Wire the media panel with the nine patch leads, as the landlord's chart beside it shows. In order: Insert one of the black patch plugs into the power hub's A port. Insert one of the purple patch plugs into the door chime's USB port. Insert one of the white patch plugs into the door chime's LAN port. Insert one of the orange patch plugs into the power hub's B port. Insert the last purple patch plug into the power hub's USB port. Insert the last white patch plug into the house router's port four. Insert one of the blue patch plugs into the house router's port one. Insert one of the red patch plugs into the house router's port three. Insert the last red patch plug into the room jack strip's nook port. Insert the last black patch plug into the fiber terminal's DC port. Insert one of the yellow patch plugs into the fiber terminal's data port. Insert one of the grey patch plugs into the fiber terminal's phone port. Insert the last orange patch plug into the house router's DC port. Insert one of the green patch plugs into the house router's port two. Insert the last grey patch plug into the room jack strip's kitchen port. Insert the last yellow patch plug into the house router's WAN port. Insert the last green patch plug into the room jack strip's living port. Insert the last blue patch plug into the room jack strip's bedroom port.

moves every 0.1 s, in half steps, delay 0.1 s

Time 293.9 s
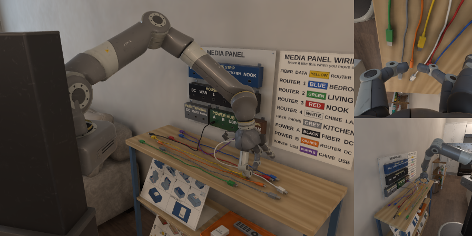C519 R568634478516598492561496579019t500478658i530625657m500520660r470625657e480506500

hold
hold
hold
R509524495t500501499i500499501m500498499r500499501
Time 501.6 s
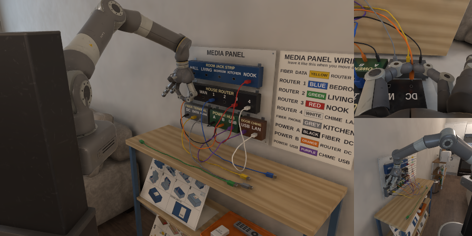C519 R508593588505599511430495571000t500487658i530626655m500508660r470626655e439494512

R501500502
hold
hold
hold
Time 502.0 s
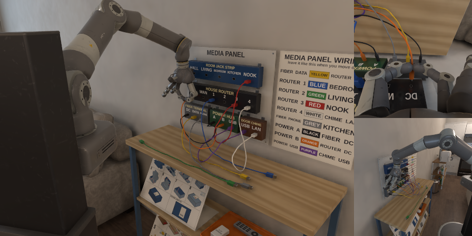C519 R508594588505599512430495571000t500487658i530626655m500508660r470626655e439494513

hold
hold
R507492506
R514486509501502502500
R515494511
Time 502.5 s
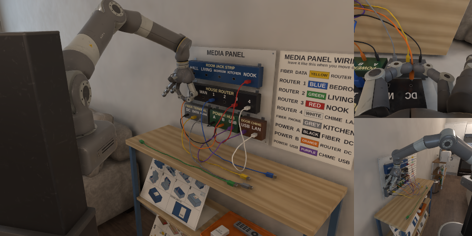C519 R509593589505599512430495571000t500487658i530626655m500508660r470626655e440495513

R511504511
R508508510
R507508508
R506504504
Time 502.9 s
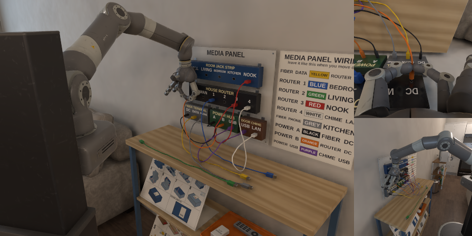C519 R511593591505599512431495572000t500487658i530626655m500508660r470626655e443497514

hold
hold
hold
R503492501
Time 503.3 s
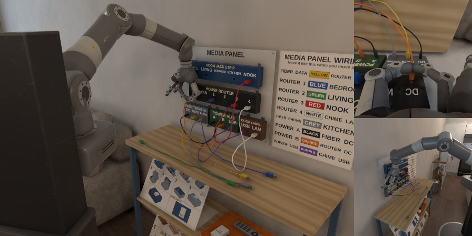C519 R512593592505599512431494572000t500487658i530626655m500508660r470626655e443498514

R503484501
R503480501
R503478501
R506484504
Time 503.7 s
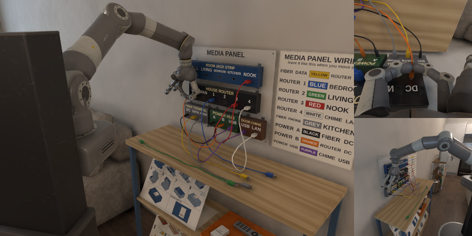C519 R512591591504599512430494572000t500486658i530626655m500508660r470626655e443497514

R508490505
hold
hold
hold
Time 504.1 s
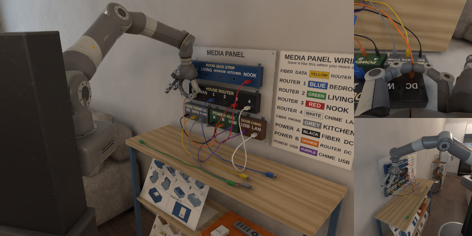C519 R512590592504599512431494572000t500486659i530626655m500508660r470626655e444497513

R507494506503498497500
R509492507506498493500
R510490509508498493500
R511490511506496493500
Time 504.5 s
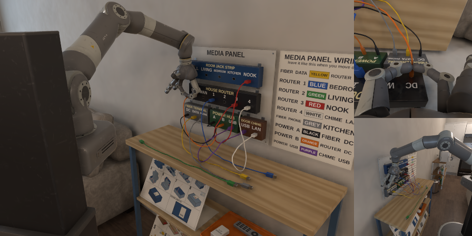C519 R512590592506599514430495571000t500486659i530626655m500508660r470626655e443497513

R513492512506496493500
R511496511506498493500
R513492512507498495500
R514492514
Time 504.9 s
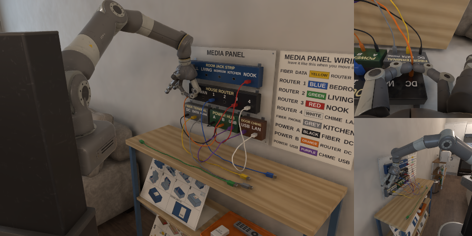C519 R513590592509598517428495569000t500486659i530626655m500509661r470626655e441495513

Rt500505497
R514492514503500497500
hold
hold
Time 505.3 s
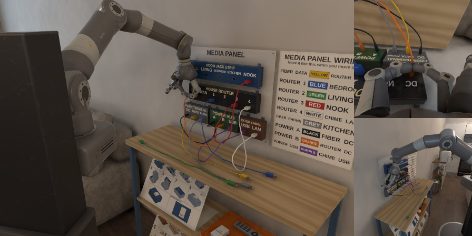C519 R513590592510598518428495569000t500486659i530626655m500508660r470626655e440495513

R507496508t500499499i500499501m500505500r500498502
R503498501t500491499m500514499
R500498500t500489499i500499501m500516500
Rt500489500m500509500
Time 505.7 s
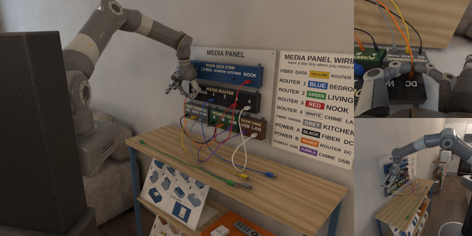C519 R513589593510598519428495569011t500482657i530625656m500516660r470625657e439494512

Rt500496500m500501500
Rt500501500m500498500
hold
hold
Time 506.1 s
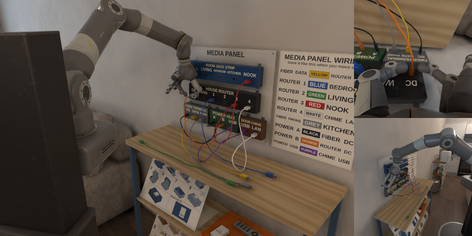C519 R513589593511598519427495569021t500476657i530625657m500521660r470624657e439494512

R485462484i500499501m500498500e488466481
R469426465500502500500t500505498i500495504m500492497r500496504
R469426437502514499500t500502500i500499501m500497499r500500501
R478452416500526500500t500506498i500495504m500491496r500495504
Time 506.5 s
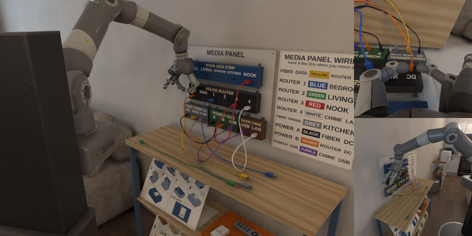C519 R509579587511597519429494570014t500479657i530622659m500516658r470623658e436486508

R490472407499532498500t500500501i500502498m500503502r500501499
R497478405499534498500t500499501r500504496
R502480405499536498500r500503497
R504482406499538498500r500505496e468462457
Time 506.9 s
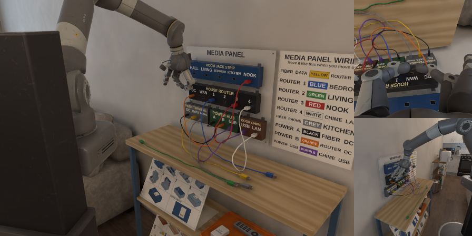C519 R507573567517597517448494585014t500480657i530623658m500517660r470621661e425473497

R508486409499536498500r500503497
R512488410499536496500r500503497
R520490413499536496500r500505496
R527494419499536496500r500503497
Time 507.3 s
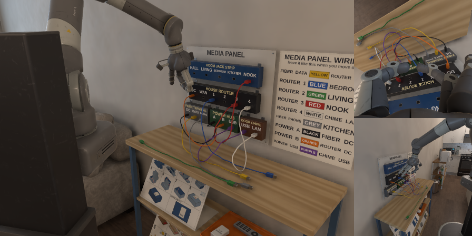C519 R510570547523596513473494596016t500480658i530624657m500518660r470619662e418466489

R534496421499536496500
R539498423499538496500r500505496
R541500424499538496500r500505496e502504506
R541502424497536497500
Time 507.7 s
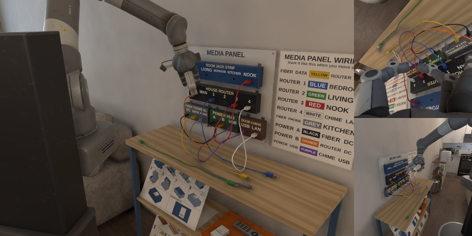C519 R517569529528596506501494600016t500480658i530624657m500518660r470620661e416464486

R541500422497536497500r500503497
R541500424499536496500
R541500424499536496500
R541500424499536496500e520512518
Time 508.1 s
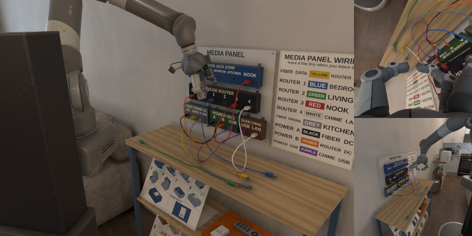C519 R527569512530595497529494596016t500480658i530624657m500518660r470624657e417466489

R541500424497536497500e524512518
R541502424497536497500
R540512425499534496500
R538528427499532496500
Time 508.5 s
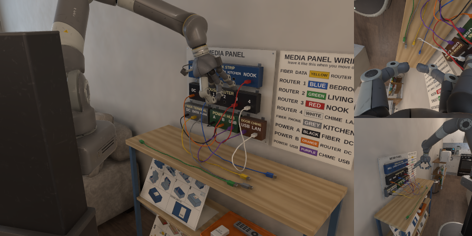C519 R536570495530594487554494584016t500480658i530624657m500518660r470624657e423469493

R532558443497526499500
R520586462497516499500e547538533
R509600479499508498500e541536527
R502602489e538538526
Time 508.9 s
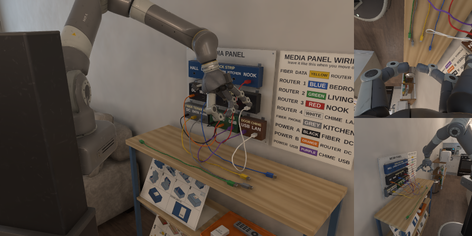C519 R542585484528594481567495574016t500480658i530624657m500518660r470624657e432476500

R502604493e540538525
R500606496e543538522
R500606496e546540519
R501604497e549542515
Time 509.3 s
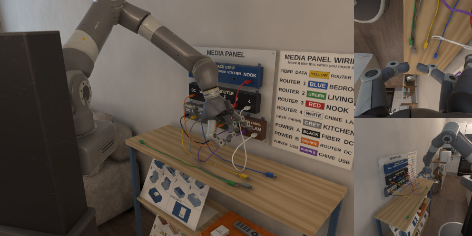C519 R543608482528594480568495573016t500480658i530624657m500518660r470624657e442485506

R500604500e550546513
R498600501e547544512
R498572501e536532505
R499540503e522516500
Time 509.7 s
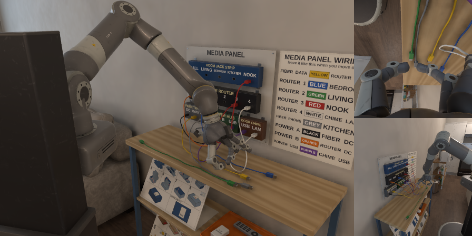C519 R543630481528594480568495573016t500480658i530624657m500518660r470624657e453496510

R499518503e510506498
R499506503500498500500e506500498
hold
R500500500
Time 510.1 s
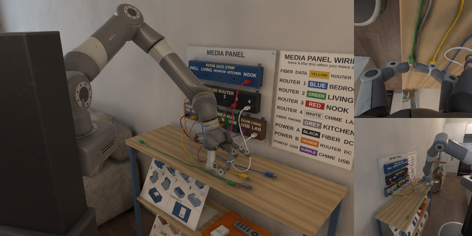C519 R543634481529594481567495574016t500480658i530624657m500518660r470624657e456499510

hold
hold
hold
R506524493
R511546489
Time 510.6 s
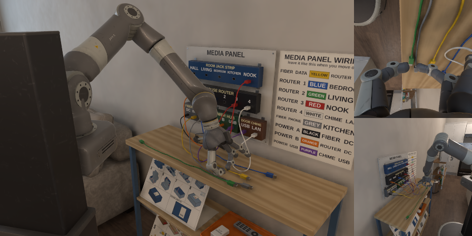C519 R543634481529594481567495574016t500480658i530624657m500518660r470624657e456498510

R511548489
R504536494
R501522497
R500512500
